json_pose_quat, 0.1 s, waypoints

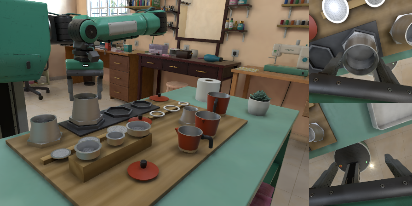R 380 -197 266, 1 0 -100, 0 -100 0, 110. L 427 169 118, 0 0 -100, -32 -95 0, 79. Base. Camera 1099 -144 337, -69 65 -31, 67 74 6
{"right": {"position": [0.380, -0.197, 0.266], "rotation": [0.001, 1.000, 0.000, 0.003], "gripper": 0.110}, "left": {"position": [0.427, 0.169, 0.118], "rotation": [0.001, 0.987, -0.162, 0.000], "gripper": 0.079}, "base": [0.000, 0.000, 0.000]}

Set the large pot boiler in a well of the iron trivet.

{"right": {"position": [0.380, -0.198, 0.266], "rotation": [0.000, 1.000, -0.001, -0.001]}, "left": {"position": [0.427, 0.168, 0.109], "rotation": [0.002, 0.988, -0.156, 0.001], "gripper": 0.071}}
